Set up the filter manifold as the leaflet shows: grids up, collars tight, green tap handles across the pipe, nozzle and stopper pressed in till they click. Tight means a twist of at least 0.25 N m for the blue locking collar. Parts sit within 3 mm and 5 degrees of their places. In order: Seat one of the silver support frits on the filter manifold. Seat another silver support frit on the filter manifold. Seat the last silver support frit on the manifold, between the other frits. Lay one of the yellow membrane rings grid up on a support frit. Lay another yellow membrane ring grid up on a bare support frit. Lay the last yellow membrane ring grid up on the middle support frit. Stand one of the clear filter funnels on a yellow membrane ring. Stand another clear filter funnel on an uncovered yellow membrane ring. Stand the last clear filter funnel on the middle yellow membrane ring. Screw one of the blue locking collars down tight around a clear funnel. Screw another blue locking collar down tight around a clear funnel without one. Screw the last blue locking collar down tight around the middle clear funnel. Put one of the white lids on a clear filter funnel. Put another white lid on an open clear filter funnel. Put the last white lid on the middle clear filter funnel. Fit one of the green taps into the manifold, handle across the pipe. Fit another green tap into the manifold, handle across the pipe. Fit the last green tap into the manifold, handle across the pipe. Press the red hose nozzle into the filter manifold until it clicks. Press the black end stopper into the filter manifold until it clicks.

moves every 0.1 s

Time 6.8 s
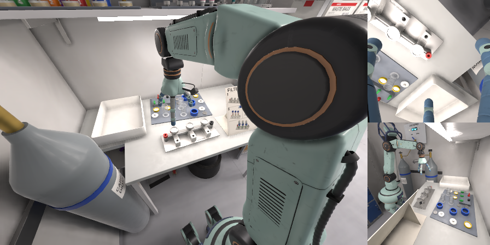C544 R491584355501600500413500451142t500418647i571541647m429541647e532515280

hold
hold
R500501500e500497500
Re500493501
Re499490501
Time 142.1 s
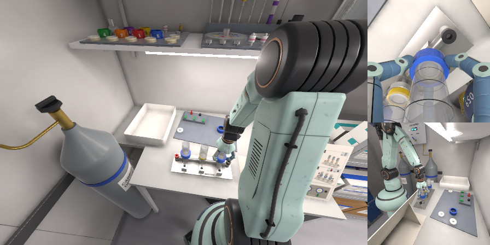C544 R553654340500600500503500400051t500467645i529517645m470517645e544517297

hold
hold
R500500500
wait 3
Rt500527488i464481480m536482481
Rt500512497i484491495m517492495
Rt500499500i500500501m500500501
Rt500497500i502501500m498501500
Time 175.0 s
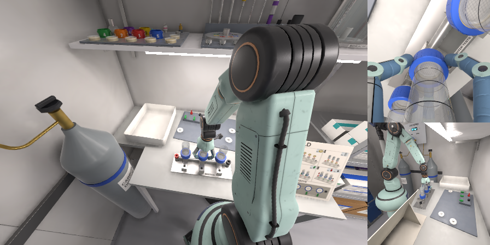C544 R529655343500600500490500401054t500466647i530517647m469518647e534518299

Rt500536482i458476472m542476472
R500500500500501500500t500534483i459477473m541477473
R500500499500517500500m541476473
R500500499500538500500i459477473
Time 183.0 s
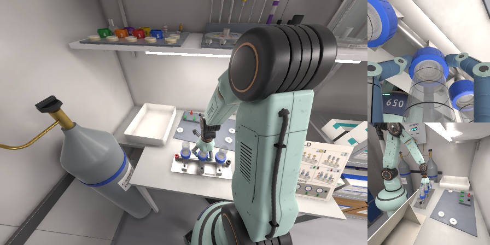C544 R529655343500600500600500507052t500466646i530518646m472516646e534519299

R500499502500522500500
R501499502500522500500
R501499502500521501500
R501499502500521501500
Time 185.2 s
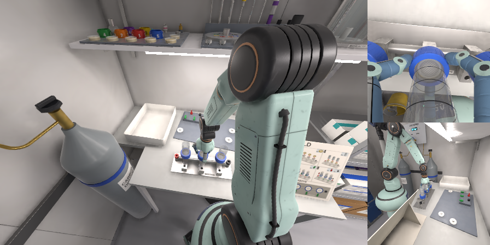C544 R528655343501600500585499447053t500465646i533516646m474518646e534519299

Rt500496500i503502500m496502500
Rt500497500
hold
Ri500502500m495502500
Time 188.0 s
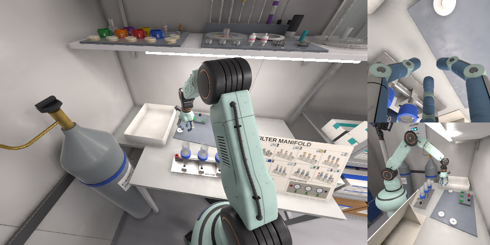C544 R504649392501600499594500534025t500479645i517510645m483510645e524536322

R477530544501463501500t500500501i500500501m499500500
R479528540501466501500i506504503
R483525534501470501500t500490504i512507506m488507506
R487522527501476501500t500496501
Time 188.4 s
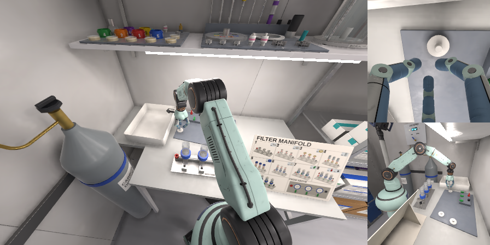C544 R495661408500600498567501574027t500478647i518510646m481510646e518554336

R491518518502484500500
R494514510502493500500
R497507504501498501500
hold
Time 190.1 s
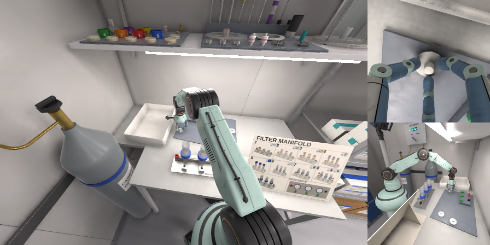C544 R494673412500600500545500589029t500478647i519511646m481511646e516566341

hold
Rt500504499i496497499m504498499
Rt500513493i482490490m517490490
Rt500521486i472484479m526485480
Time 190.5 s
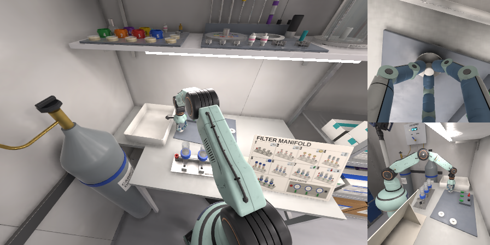C544 R494673412500600500545500589011t500487646i512507646m488507645e516566341

Rt500528481i465480470m533481471
Rt500529479i464480467m535480468
hold
R500496498i464480467m535480468
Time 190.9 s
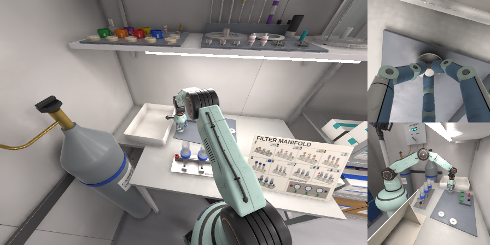C544 R494673412500600500545500589009t500489644i511506645m489506645e516566341

R501489494i464479466
R502479487500495500500
R503470477500488500500
R505464468500482500500
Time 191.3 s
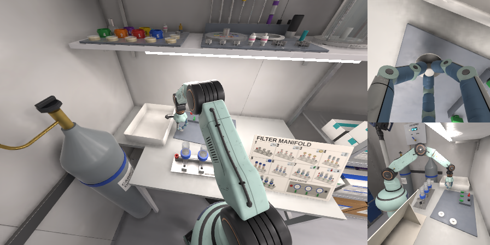C544 R495663404500600500534500594009t500489644i511506645m489506645e517556336

R506461462500478500500
R507459458499474500500
R507458457499471499500
R506458458499469499500
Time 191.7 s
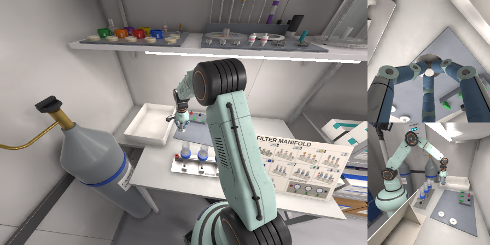C544 R498645386500600501495499600009t500489644i511506645m489506645e521536321

R506458457499468499500
R507460456499468499500
R507461455499468500500
R507466455499470500500
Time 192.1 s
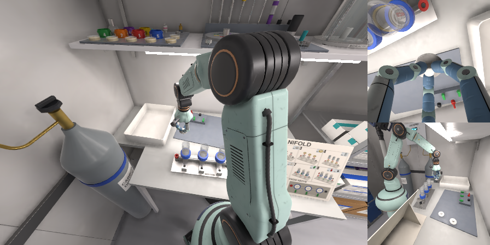C544 R501628367499600501450499586009t500489644i511506645m489506645e526521301

R507473455499472499500
R506483458499475499500
R505496463499479499500
R504507473499485500500
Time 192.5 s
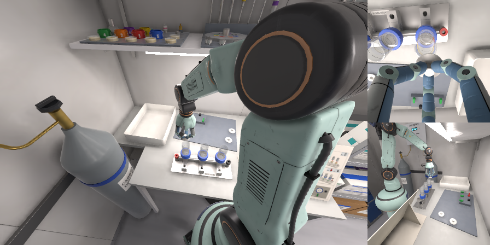C544 R503624350500600501423499564009t500489644i511506645m489506645e532513285

R502511484499492500500
R501510493
hold
R500501500499500500500
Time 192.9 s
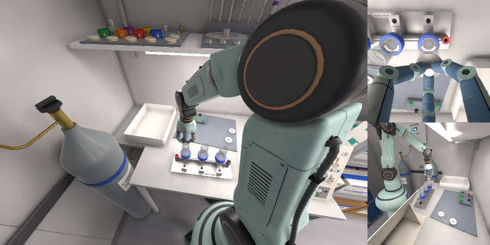C544 R504627347500600500421500561009t500489644i511506645m489506645e532513283

hold
hold
R500505500
R500509500
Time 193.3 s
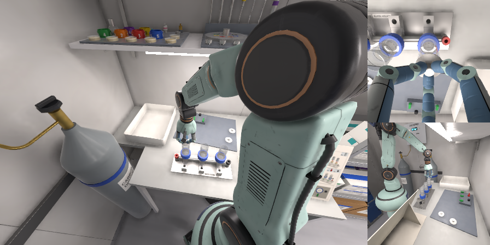C544 R504628347500600500420500561009t500489644i511506645m489506645e532513284

R500509500
R500507500t500528481i464479465
hold
hold
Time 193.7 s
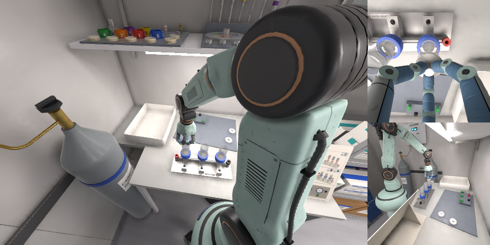C544 R504630347500600500420500561009t500488645i511506645m489506645e531514286

hold
R500502500
hold
R500502500
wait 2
R500500500
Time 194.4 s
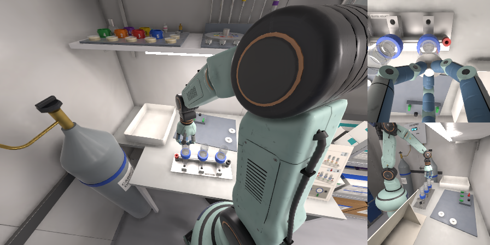C544 R504631347500600500420500561009t500488645i511506645m489506645e531514286

hold
hold
hold
Rt500518490i475486482m524487483
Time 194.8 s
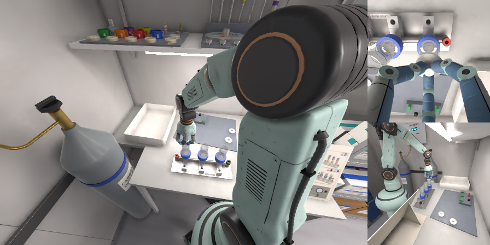C544 R504630347500600500420500561009t500488645i511506645m489506645e531514286

Rt500503499i495497498m505497498
Rt500498500i501501500m499501500
Rt500497500i503502500m497502500
Rt500494500i505503500m495503500
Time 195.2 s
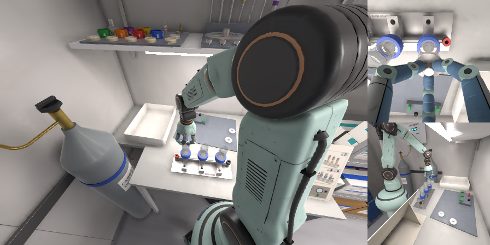C544 R504630347500600500420500561015t500485645i514507646m487508645e531514285

Rt500492500i506504500m494504500
Rt500494501i505504501m494503501
Rm497502501
R501497501
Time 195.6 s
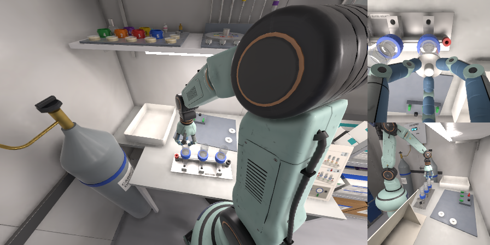C544 R504630347500600500420500561028t500478646i519511646m481511646e531514285

R503489502t500499501
R509484505
R522485511
R535493518
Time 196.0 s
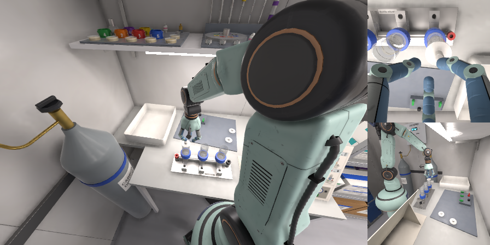C544 R511625351500600500420500561029t500478647i519511647m481511646e534513283

R545507523
R549518526
R550524527
R550527526501500499500
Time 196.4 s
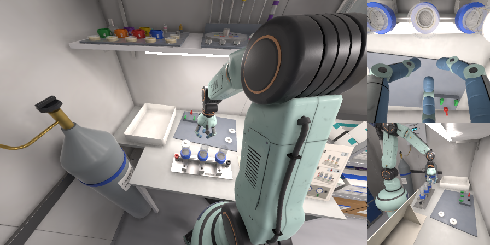C544 R532632361499600499420500561029t500478647i519511647m481511646e537516293

R549528525
R550529525
R549529525
R549529525
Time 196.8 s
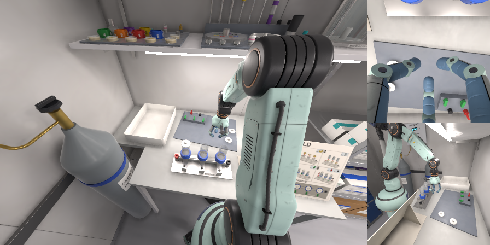C544 R553645372499600499420500561029t500478647i519511647m481511646e544523308

R549530525
R548529524
R546529524
R541526521
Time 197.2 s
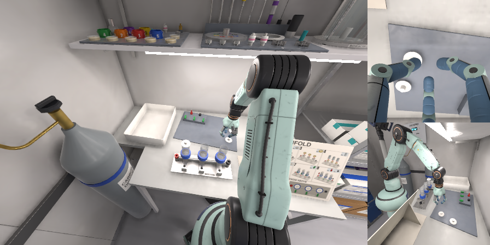C544 R573657383499600499420500561029t500478647i519511647m481511646e554533321

R534524518
R525521513
R516518508
R509512505
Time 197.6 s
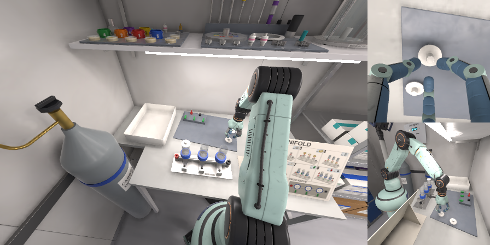C544 R583665388499600500420500561029t500478647i519511647m481511646e561543329

R503506502
hold
hold
hold
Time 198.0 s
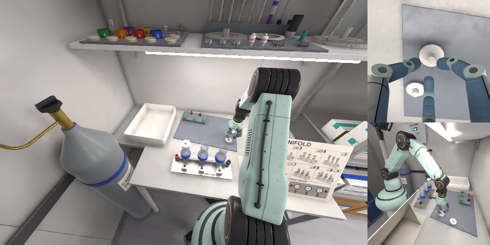C544 R583666388500600500420500561029t500478647i519511647m481511646e562544330

R498508499500500499500
R495516499
R495518499
R498514499
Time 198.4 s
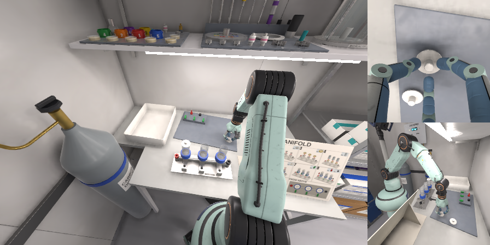C544 R582672388500600500420500561029t500478647i519511647m481511646e562546332

R500508500
R500503500
hold
hold
Rt500506500i495497500m505497500
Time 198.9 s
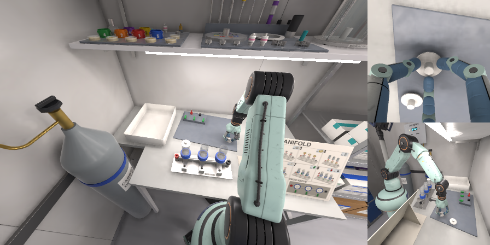C544 R582673388500600500420500561029t500478647i519511647m481511646e562547333

Rt500505499i496498499m504498499
Rt500514494i483490491m517490492
Rt500505500i496497500m504498500
Ri499499502
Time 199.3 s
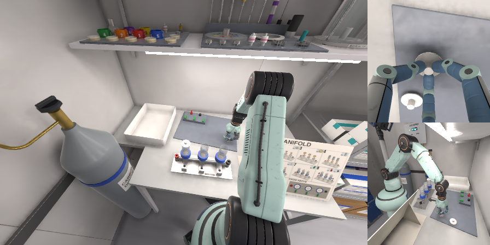C544 R582673388500600500420500561013t500485646i513507645m488507645e562547333

Rt500508496i490494495m510495495
Rt500520486i474485479m525485480
Rt500529478i465480465m534480466
Rt500527480i467481468m533481469
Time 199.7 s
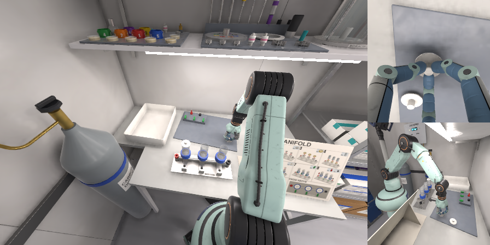C544 R582673388500600500420500561009t500487644i511507644m490506643e562547333

Rm532482471
R500499499t500526482i468481470
R498491497
R495481493
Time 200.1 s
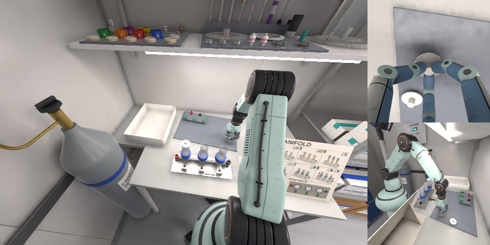C544 R581671387500600500420500561009t500488644i511507644m490506644e561546332

R490470484
R485461476
R481454470
R479452466
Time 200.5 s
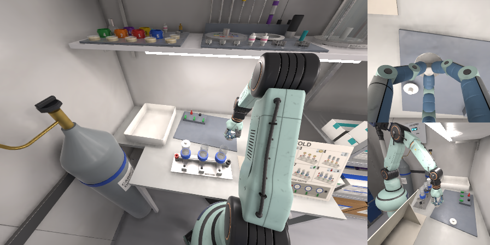C544 R574653376501600501420500561009t500488644i511507644m490506643e556532319

R479452465
R479451465
R477452463
R477455463
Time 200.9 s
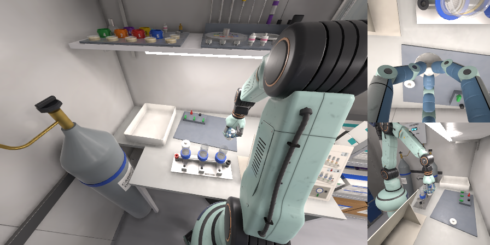C544 R565632360501600501421500561009t500488644i511507644m490506643e548517297

R477461462499500501500
R477470462i468480469
R478485464
R480501470
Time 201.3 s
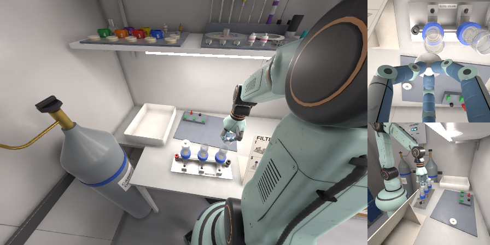C544 R555623344501600501421500561009t500488644i511507644m490506643e542511276

R487511481
R494513491
R499509497
hold
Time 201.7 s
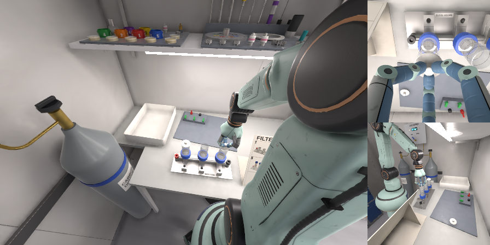C544 R553627340500600500420500561009t500488644i511507644m490506643e541510273

hold
hold
R500505500
R499509500
R499509500
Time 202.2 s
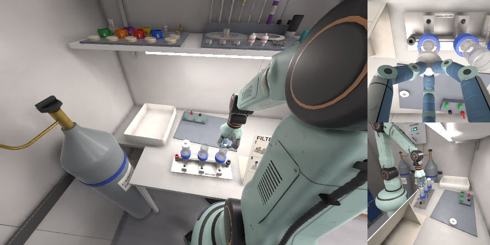C544 R553629340500600500421500561009t500488644i511507644m490506643e541511275

R500506500
R500505500
Rm531483473
hold
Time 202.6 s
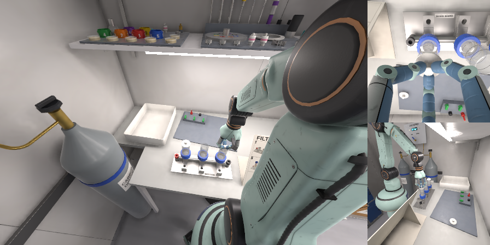C544 R553630340500600500421500561009t500487644i511506644m490506643e542511276

hold
R500500500
hold
hold
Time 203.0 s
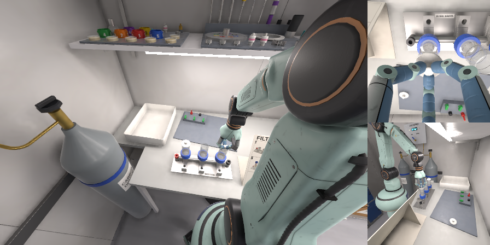C544 R553630340500600500420500561009t500487644i511506644m490506643e541511276

hold
R500500500
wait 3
Rt500519488i475485480m523487482
Rt500506497i492495495m507496496
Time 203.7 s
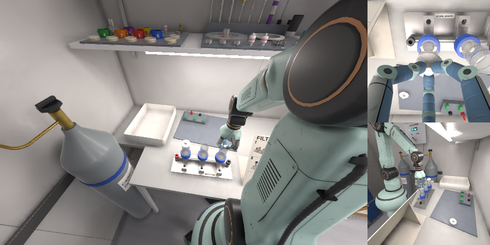C544 R553630340500600500420500561009t500487644i511506644m490506643e541511276

Rt500499500i501500500m499500500
Rt500497500i502501500m497501500
Rt500495500i503502500m497502500
hold
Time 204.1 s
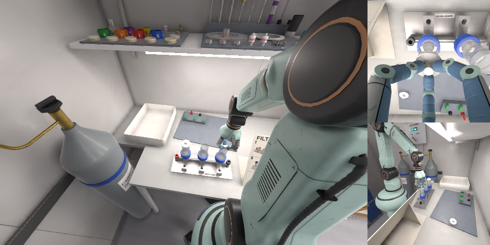C544 R553630340500600500420500561015t500484644i514508644m487507644e541511276

Rt500498500i502501500m498501500
Rt500497501i504502501m496502501
R500498501t500497502i504503502m495503502
R502490503t500496502i504503502m495503502
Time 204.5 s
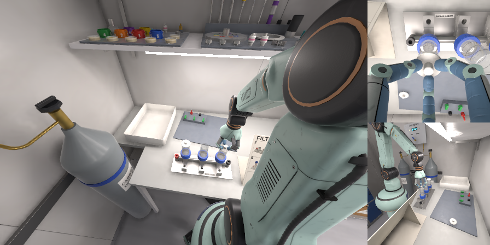C544 R553630340500600500420500561024t500480645i517510645m483510645e541511276

R505485509t500497501i503502501
R513491521m498501501
R521502534
R526515544t500499500
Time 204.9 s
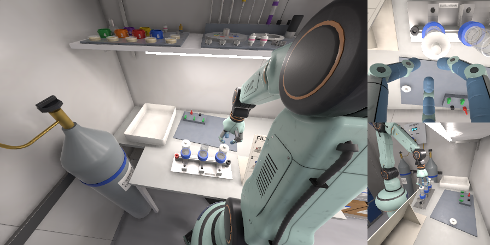C544 R558627349500600500420500561030t500477646i520512646m480511646e543512282

R528524548500501500500
R529528549
R529529548
R530530549501501499500
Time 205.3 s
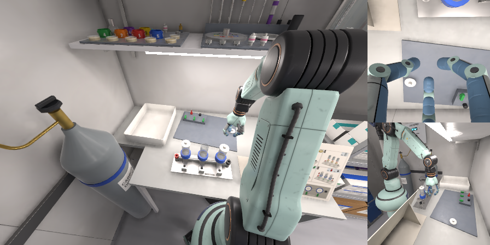C544 R571638370499600499421500561031t500476646i520512646m480512646e551522306

R529530548
R529530548
R529530548m499500500
R528530547
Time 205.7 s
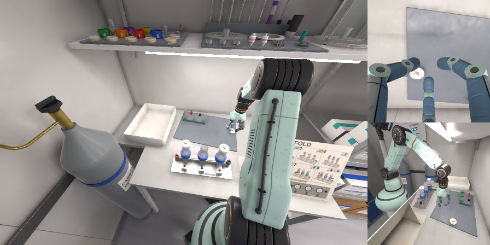C544 R583650391500600499422500562031t500476646i520512646m480512646e560538325

R526528543501501500500
R521526536
R516523527
R510519518
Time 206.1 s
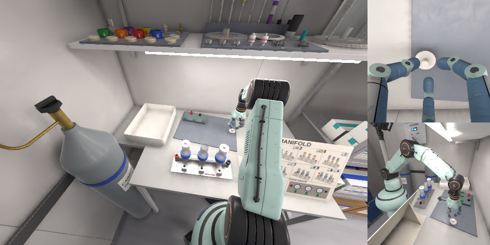C544 R593662407499600499422500563031t500476646i520512646m479512646e567556337

R505514510
R502508504
R501503501
hold
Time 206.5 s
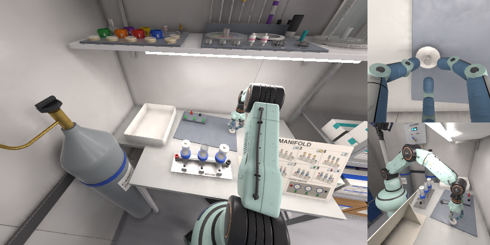C544 R594666410500600500422500563031t500476646i520512646m479512646e568561340

hold
R500508501
R501516501
R501518501500500499500
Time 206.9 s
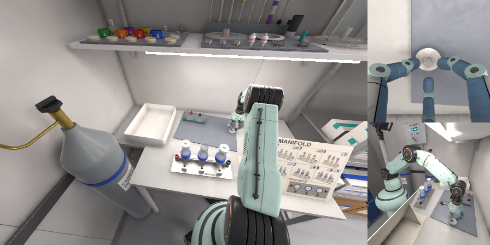C544 R594669410500600500422500563031t500476646i520512646m479512646e569563341

R501514500
R500508500
hold
hold
